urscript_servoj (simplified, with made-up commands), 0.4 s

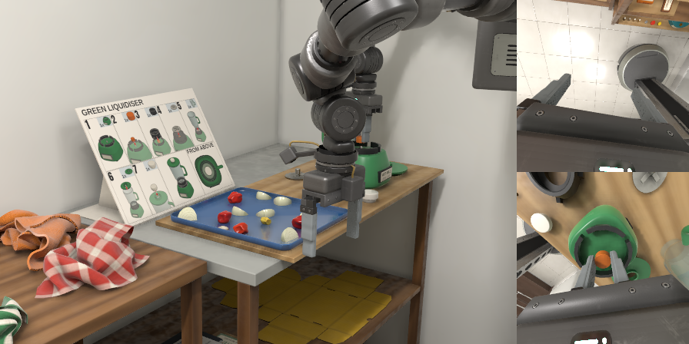R joints 94 51 -123 112 -60 -9 98, 434 -367 145, 0 1 -100, 77 -64 -1, 27. L joints 88 66 -122 130 -63 -22 126, 321 400 135, 1 1 -100, -38 -93 -1, 110. Torso joints 924. Camera 77 1417 534, 33 -90 -26, -94 -35 1
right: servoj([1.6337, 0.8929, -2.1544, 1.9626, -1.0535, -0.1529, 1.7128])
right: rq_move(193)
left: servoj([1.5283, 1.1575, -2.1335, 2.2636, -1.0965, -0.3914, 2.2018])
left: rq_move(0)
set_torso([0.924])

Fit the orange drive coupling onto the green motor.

right: servoj([1.6291, 0.8956, -2.1557, 1.9581, -1.0494, -0.1576, 1.7067])
right: rq_move(225)
left: servoj([1.5286, 1.1559, -2.1335, 2.2638, -1.0974, -0.3914, 2.2037])
